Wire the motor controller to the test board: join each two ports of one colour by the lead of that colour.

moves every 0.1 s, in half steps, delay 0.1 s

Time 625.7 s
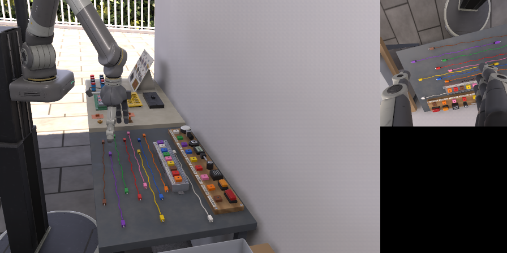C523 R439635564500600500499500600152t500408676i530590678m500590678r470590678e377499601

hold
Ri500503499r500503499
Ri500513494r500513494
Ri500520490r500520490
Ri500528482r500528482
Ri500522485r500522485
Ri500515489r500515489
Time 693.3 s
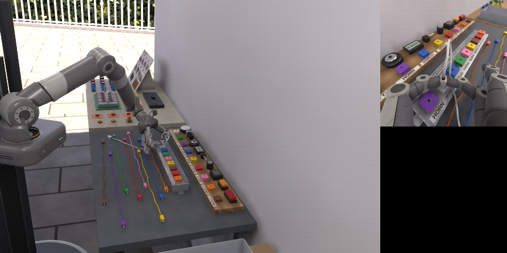C523 R480696655565556449438500421007t500482657i530596676m500513660r470596676e413586625

Rt500497500m500502500
Rt500497499m500502499
Rt500492500i500508496m500508500r500508496
Ri500517490m500510499r500516490
R500500498t500495501i500521487m500508500r500521487
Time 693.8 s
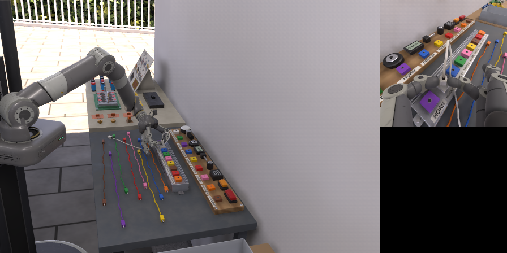C523 R480695655565556449438500421019t500477657i530600675m500519660r470600675e413586625

Ri500519487m500504500r500519487
Ri500513490m500501500r500514490
Ri500507494
Ri500504497r500504496
R494494503i500504496r500502498
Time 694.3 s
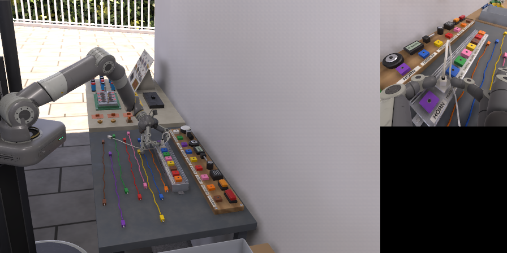C523 R480695655565556449438500421029t500473658i530621660m500525660r470622659e413586625

R485482512i500503497r500503497e496492500
R474468521i500502498r500505496
R462454526500502502500
R455442533507506509500r500503497
R451436533518512520500
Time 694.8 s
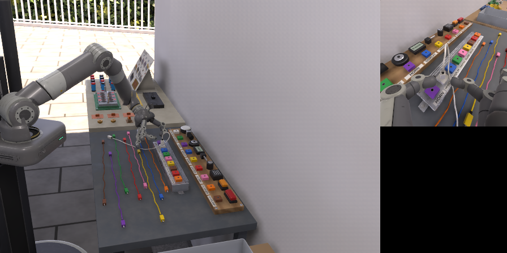C523 R473687660564558449437500422029t500473658i530624657m500525660r470625657e410582625

R451438529527524527500
R448444527529540529500
R444454528531548529500
R441464530535550527500e519486466
R441474528538552522500e534492454
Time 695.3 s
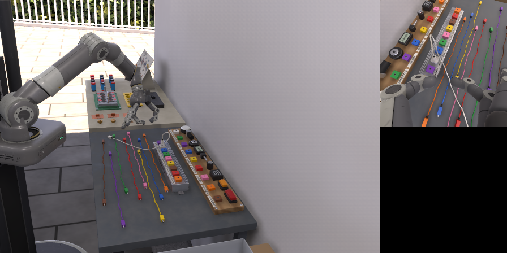C523 R457672669531583454416501446029t500473658i530624657m500525660r470625657e408570619

R439486528538554518500e542496441
R435494531540554514500e544494435
R433502529541552512500e539490428
R433506529541552506500e537492424
R431510531540554502500e533494428
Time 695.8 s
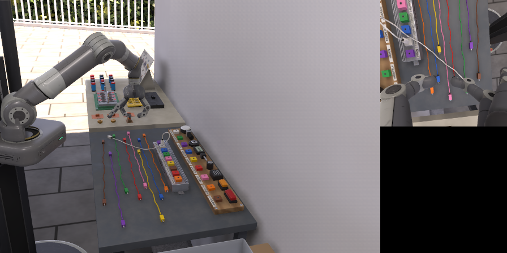C523 R439670678503598481400501493029t500473658i530624657m500525660r470625657e417567603

R427516533532558501500e508486459
R423522536518562500500e479480506
R419530538508564499500e466482538
R423536538504562500500
R429546531502554502500
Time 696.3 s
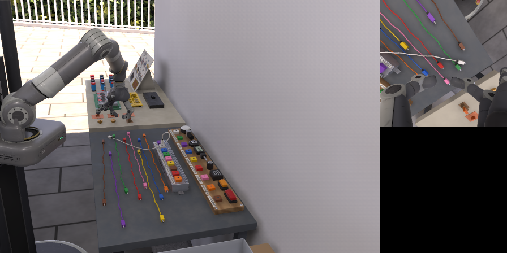C523 R418677688501600500413501550029t500473658i530624657m500525660r470625657e416563599

R437554528500542502500
R448558523500526500500
R465558516
R479552508
R492538505
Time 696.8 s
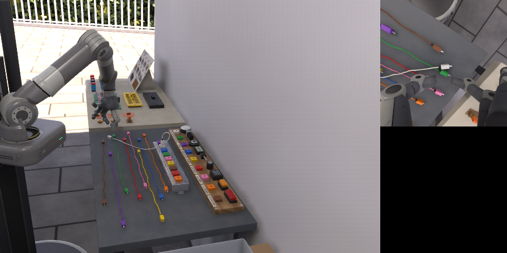C523 R404692695500600500430501572029t500473658i530624657m500525660r470625657e409566613

R498524502
hold
hold
hold
hold
R498514500
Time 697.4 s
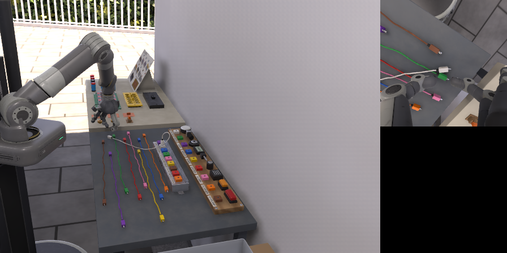C523 R403696695500600500430500571029t500473658i530624657m500525660r470625657e410569615

R498528500
R498538500500498502500
R502540500
R502532498
R500522500
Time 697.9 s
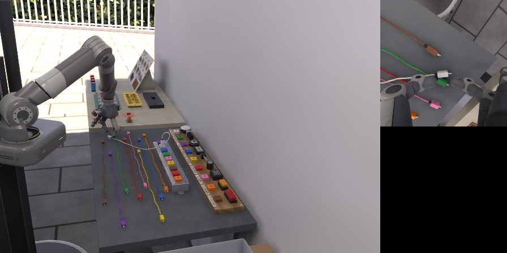C523 R403704696499600500429500571029t500473658i530624657m500525660r470625657e411574618

R498518500
R500516500
hold
hold
Rt500503501m500496501
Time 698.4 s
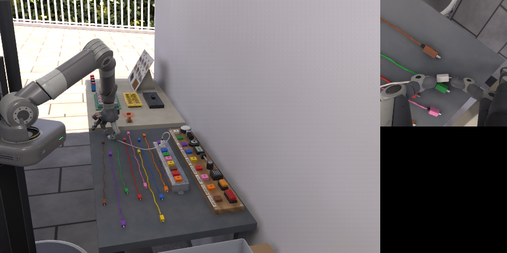C523 R403709696500600500429499571028t500473657i530624657m500525660r470625657e412576620

R498502500500498500500t500504501
Rm500495501
Rt500499500m500499500
Rt500499500i500499501m500498499r500498502
Rt500501498i500493506m500495497r500493506
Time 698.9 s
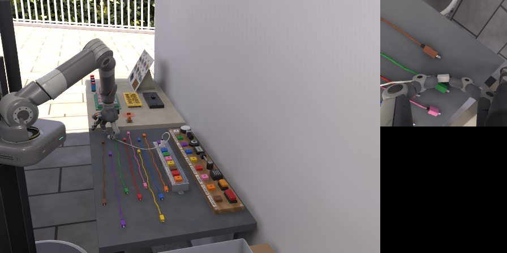C523 R403709696500600500429500570022t500476658i530624657m500521660r470625657e412576620

Rt500501499m500496498
Rt500502500i500492506m500496499r500492506
Rt500503500i500492506m500495499r500492506
R502494498i500492506m500494498r500492506
R502488498t500504499i500492505m500493498r500492505
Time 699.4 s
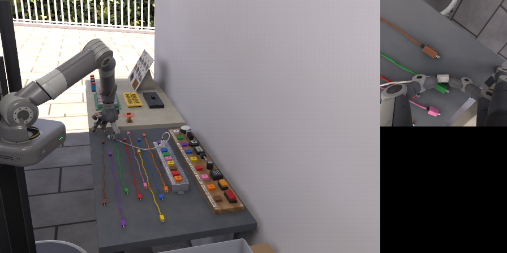C523 R403709696500600500429500570021t500476657i530614665m500520660r470615665e412577620

R500482500t500505498i500492505m500493497r500492505
R494478503502500502500t500506498i500492505r500492505
R483474510504500504500i500492505m500493497r500492505
R473474515507500505500i500492505r500492505
R465492516507500507500i500494503r500494503
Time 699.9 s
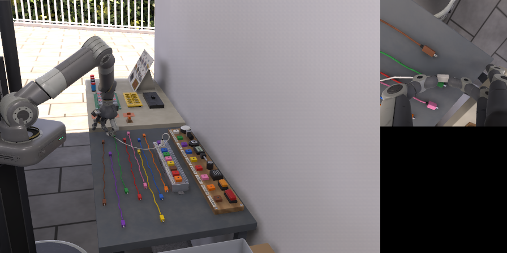C523 R400703697498600503429497570020t500476658i530602673m500519660r470603673e411573618

R463514512507500507500
R475524507505500506500
R490524503i500497501r500497501
R498520500
R500514498
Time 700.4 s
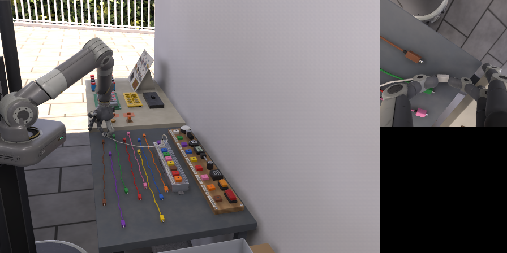C523 R394707700493600507429491570020t500476658i530596676m500520660r470596676e411575619

R498506500
hold
hold
hold
Rt500503499m500496499
Rt500501500m500499500
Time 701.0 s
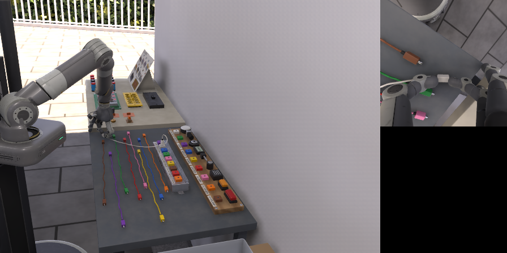C523 R394708700493600507429491570020t500476658i530595676m500520660r470595676e411576620

Rt500498500m500502500
Rt500497500m500503500
hold
hold
Rt500498501
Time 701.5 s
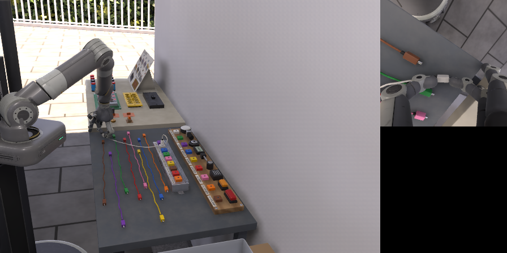C523 R394708700493600507429491570024t500475657i530595676m500522660r470595676e411576620

R502502498
Rt500498501
hold
R500494500t500498501
R500484500t500498501
R500476500500496500500t500500501i500507497m500501500r500507497
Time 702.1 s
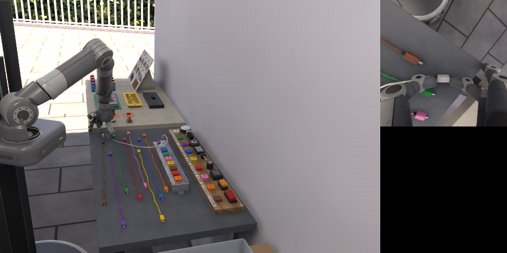C523 R394708699493600507429491570026t500473658i530595676m500523660r470595676e411576620

R500470500500488500500t500501500i500516491r500516491
R500472500500476498500i500517490r500517490
R500480498498460498500i500516490r500516490
R500486498498448498500t500501500i500514490r500514490
R500488500498440496500i500512491r500511491
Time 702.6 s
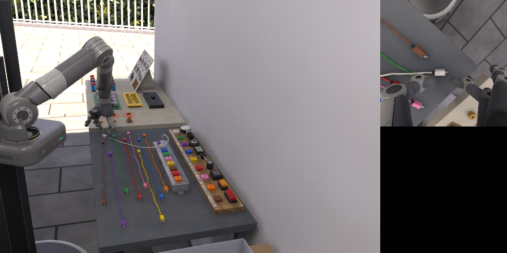C523 R394701699493600505417492554027t500473658i530612667m500524661r470612666e412574617

R498488500500436496500r500508494
R498486500500436496500i500504496
R502486498500436496500e519520492
R502486498500438496500i500501499e521520490
R504488496500438496500i500505496
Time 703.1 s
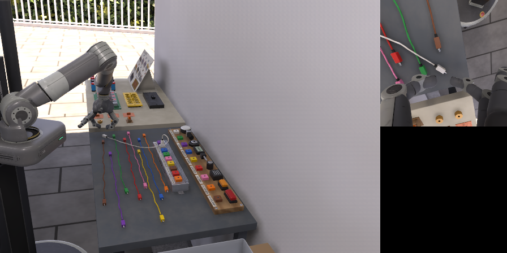C523 R394697699495600500400495496026t500474658i530621660m500524661r470624657e417579615

R504492496502436498500i500505496
R506500495502438498500
R506508495502440496500
R502510498502446496500e518528494
R498510500502456498500
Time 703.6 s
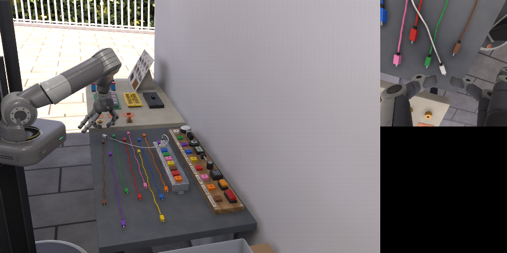C523 R395696698499600500421499439026t500474658i530624658m500524661r470624657e422584613

R500510500502470500500
R500510498500480500500
R502508498500490500500
R500504500500496500500
hold
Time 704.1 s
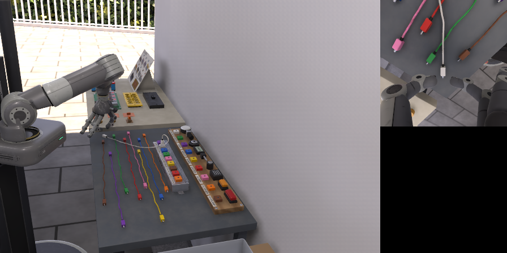C523 R395699698499600500440500420026t500474658i530623658m500524661r470624657e425589612

hold
hold
R504510496500496500500t500501500m500499500
R505522493500490498500
R506534495500484498500
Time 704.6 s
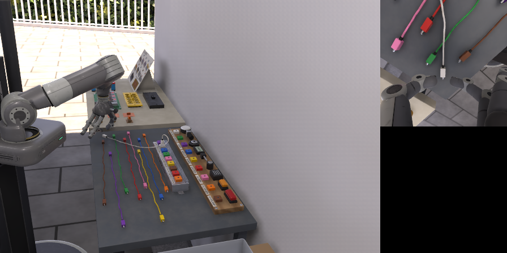C523 R396701697500600500443500418026t500474658i530623658m500523660r470624657e425590612

R504536498502482500500
R502534498
R502528498500496500500
R500522500e503520506
R500518500e504516502
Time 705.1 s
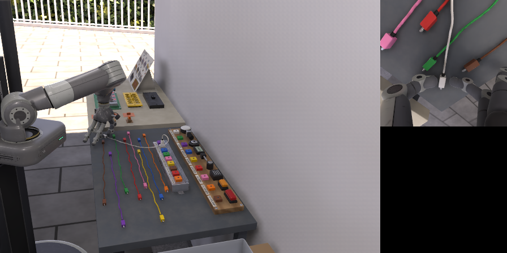C523 R396710697500600500452500412024t500475658i530623658m500523660r470624657e427596613

Re500504502
R502504498
R502504500500502500500
hold
Rt500503500m500496500
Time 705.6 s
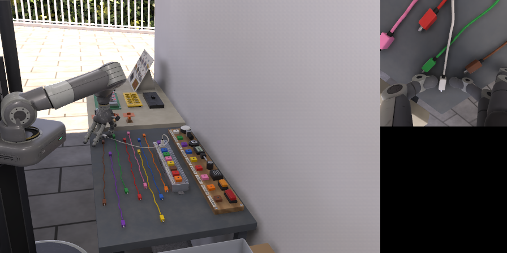C523 R397711697500600501451501413024t500475658i530623658m500522660r470624657e427598614

Rt500504500m500495500
hold
Rt500504500m500496500
Rm500496500
Rt500503500m500496500
R498502498t500503501m500496501
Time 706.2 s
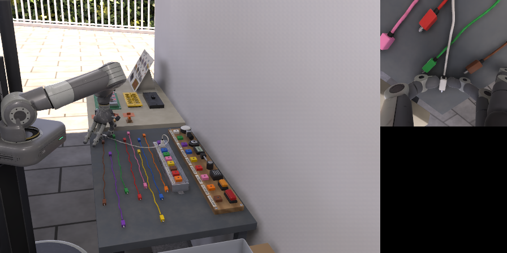C523 R397711697500600501451501413013t500480658i530623658m500516659r470624657e427598614

Rt500499500i500501499m500499500
Rt500501499i500499501m500497498r500497503
Rt500503498i500495504m500495497r500493506
Ri500491507m500494497r500493506
Rt500505498i500491507m500493497r500492506
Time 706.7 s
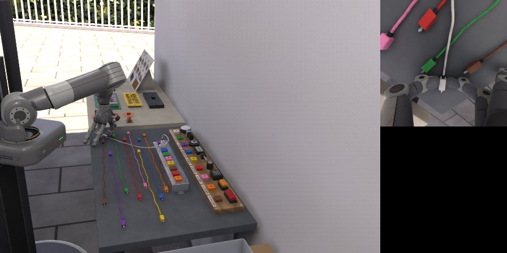C523 R397711697500600501451501413011t500480657i530622659m500514659r470622659e427598614

R500502500r500492506
Ri500492506r500492506
Rr500492505
R500496500r500492505
R500488500i500492506r500493504
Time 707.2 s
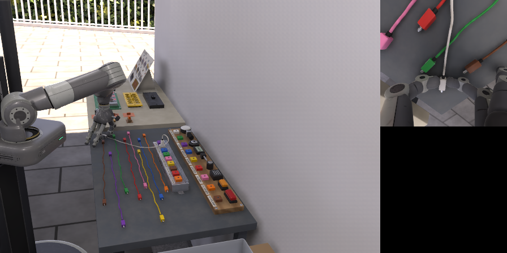C523 R396711697500600499451499413009t500481657i530619662m500514659r470610669e427598614

R502482500i500492506r500492504
R502480500i500492505
R500470500i500492505r500494503e501486492
R500462500i500492505r500494503e501484490
R500466498i500492505
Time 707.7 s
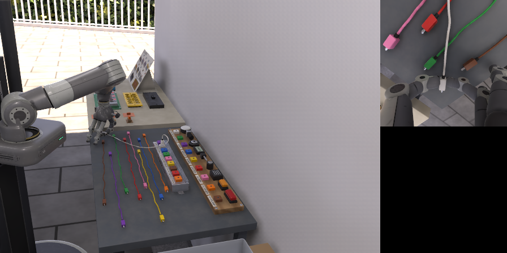C523 R397706697500600500451500413009t500481657i530608670m500514659r470600674e427594612

R500476498
R498486500
hold
hold
hold
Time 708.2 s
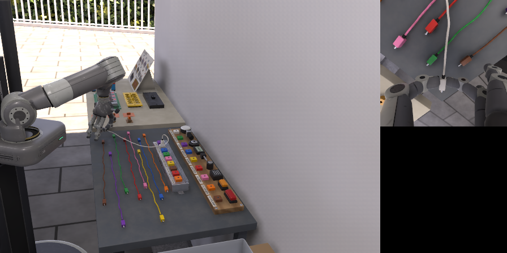C523 R397700697500600500451500413009t500481657i530600674m500514659r470595676e426591611

R502482500
R506460497
R513438493
R519420488500498500500e499460470
R528402483498498498500e496452462
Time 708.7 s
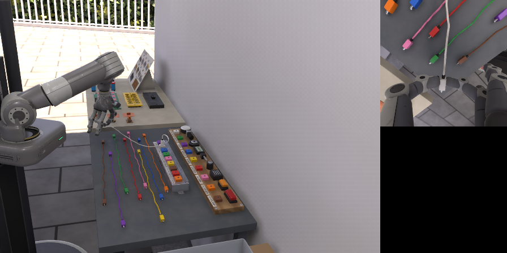C523 R399690696500600501451501413009t500481657i530600675m500514659r470595676e426586608

R540394478495498494500e490442461
R546392477495496490500e480438466
R550394477493496487500e473438471
R556396474490498483500e470442477
R559398472490498481500
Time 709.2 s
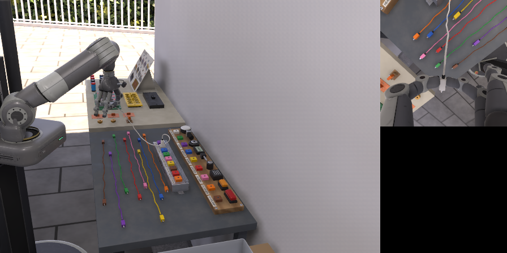C523 R411660689509600497454502411009t500481657i530600675m500514659r470595676e422570598

R561400472490496481500
R566402473488496481500e466454485
R572404473488498479500e471464487
R576410474490498479500
R582414474490496479500
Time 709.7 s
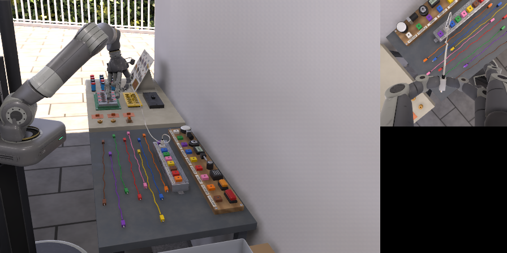C523 R430633682527596489457502410009t500481657i530600675m500514659r470595676e413556592

R588418473490496479500e485482489
R594428475492498479500e495492492
R600438476492498479500e500498496
R606446479492496479500e506506501
R609456485492496479500e515514505
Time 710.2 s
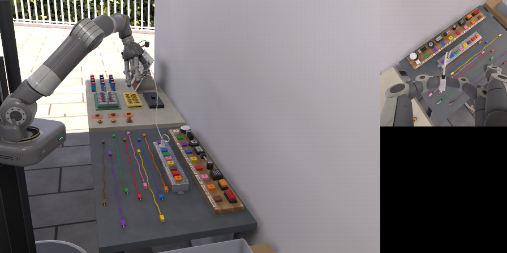C523 R456612674545588483460502408009t500481657i530600675m500514659r470595676e410552589

R615474488492496477500e523526512
R618490496492496477500e528536515
R615516509494498477500e533548525
R607542521494496477500e535558533
R586570536494496477500e532564539
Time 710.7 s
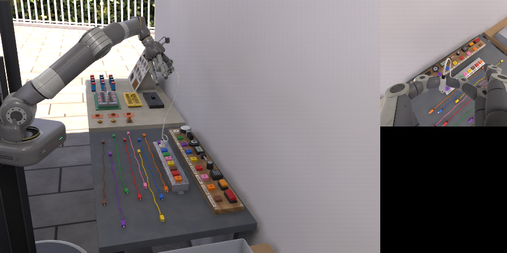C523 R488609673561576478463502407009t500481657i530600675m500514659r470595676e417561593

R561590548496496476500e525566548
R538604557494496477500e515568553
R522612558494496477500e510570557
R510614561496496480500e504574560
R502614560498496484500e498578562
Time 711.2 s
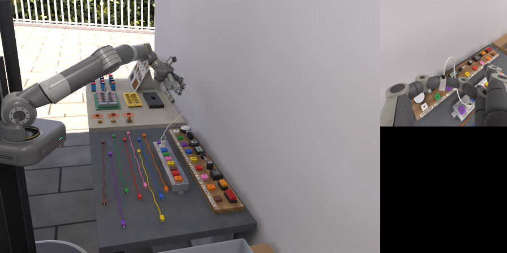C523 R502635687575561475466502406009t500481657i530600675m500514659r470595676e423580608

R496614561499498490500e488582563
R492614561e482590566
R492614559
R492614557502498498500
R493610549
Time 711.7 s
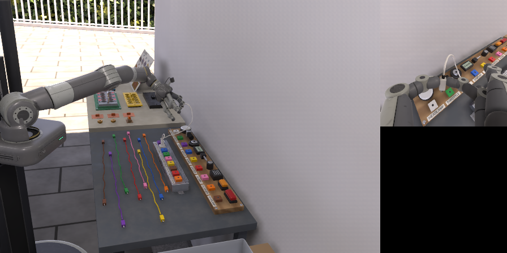C523 R502666703578556474466503406009t500481657i530600675m500514659r470595676e419604627

R494602541
R497584528
R498566518
R501548510
R500534504
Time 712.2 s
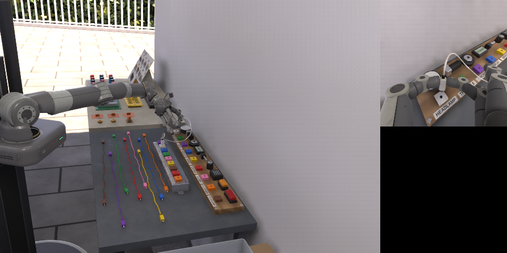C523 R501688710579556474467503406009t500481657i530600675m500514659r470595676e406628640

R500518502
hold
hold
R498500500
hold
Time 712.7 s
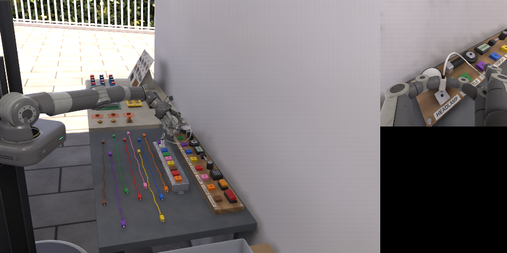C523 R501692711579556475467504406009t500481657i530600675m500514659r470595676e402633642

R500500500
hold
hold
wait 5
R498508500t500503499i500499500
R496518498t500502500m500494498
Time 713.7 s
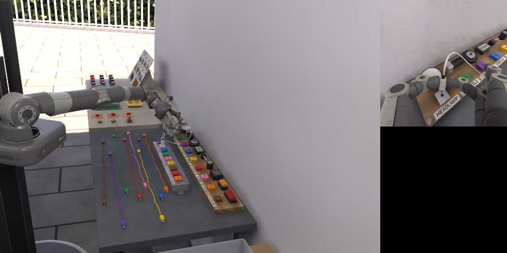C523 R501692711579556475467504406009t500481657i530600675m500514659r470595676e402633642

R492520501m500495498
R494516501i500499500r500502499
R496514500r500503498e469534515
R498508500t500502499i500501499r500505498
R494506503498498500500i500503498m500496498r500505498e502498500
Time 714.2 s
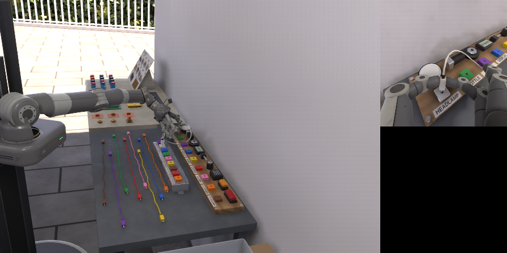C523 R500696711579556475467504406010t500481658i530598675m500514660r470596676e398639644

R494498505i500504498r500504498e519476490
R490500503498496500500i500504498r500503498e529470489
R488500503498496502500e527472487
R484502506498496502500i500502499r500503498
R486500505498494500500i500502499
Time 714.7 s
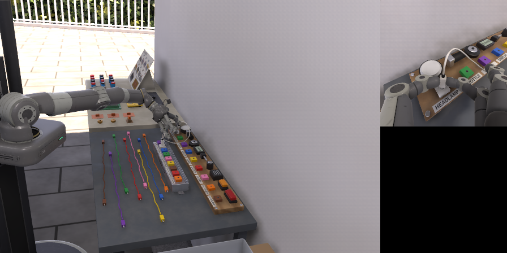C523 R498697712579556476470502405010t500481658i530602673m500514660r470602673e403634642

R488502503496494500500
R492502501
R496504502500498502500
R502502500
R506500497500500500500
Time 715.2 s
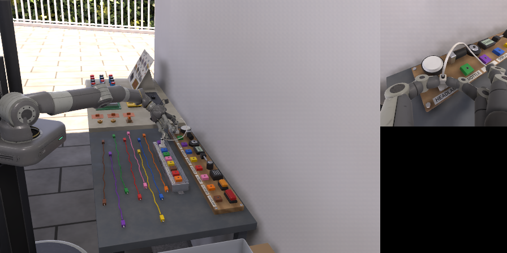C523 R495698714580556478474500403010t500481658i530604672m500514660r470604671e406630640

R502502498
hold
R502500498
hold
hold
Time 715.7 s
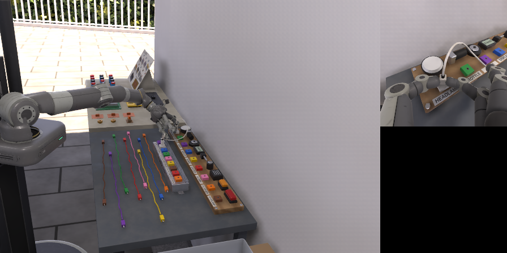C523 R496698713580556478474500403010t500481658i530604672m500514659r470604671e406630640

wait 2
Rt500507497i500504498m500489494r500504498
Rt500515492i500503498m500478486r500503498
R500502500t500522486i500499500m500468476r500499501
R500504500i500494503r500493504
R500508500t500521487i500492504m500467476r500492505
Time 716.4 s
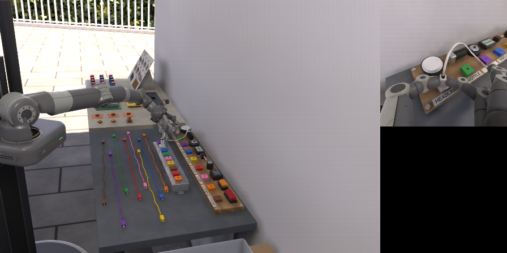C523 R496698713580556478474500403007t500482657i530606671m500513659r470606670e406631640

R498512502i500493504r500493503
R500516502i500494503r500495502
R502518500
R502520500r500498501
R504522500
